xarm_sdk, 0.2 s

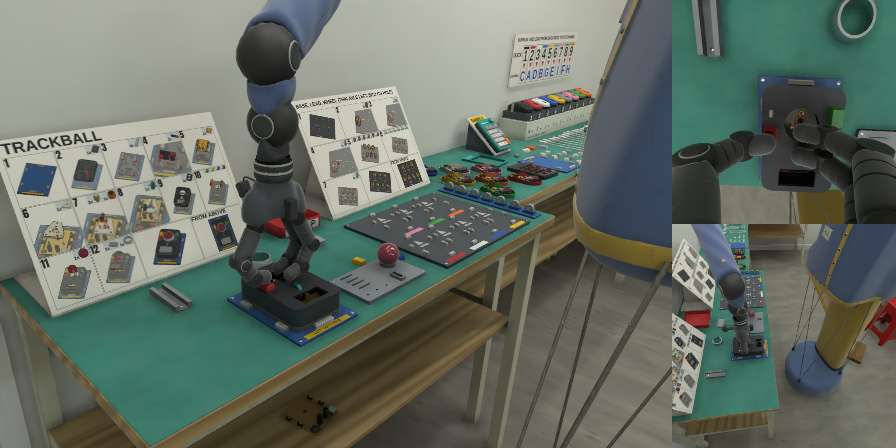R 603 52 51, 0 0 -100, -32 -95 0, 18, tips 0 -21 157, 15 19 160, -15 19 160. Camera 166 733 483, 40 -83 -38, -90 -44 3
arm.set_servo_cartesian([603.2, 52.0, 51.0, -179.7, -0.1, -18.9])
arm.set_gripper_position(101)
arm.move_thumb(0.0, -21.2, 157.3)
arm.move_index(15.2, 19.4, 160.1)
arm.move_middle(-15.2, 19.4, 160.3)

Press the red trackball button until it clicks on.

arm.set_servo_cartesian([602.3, 51.0, 44.0, -180.0, -0.1, -18.9])
arm.set_gripper_position(103)
arm.move_thumb(0.0, -21.6, 158.7)
arm.move_index(15.2, 19.2, 160.0)
arm.move_middle(-15.2, 19.2, 160.3)
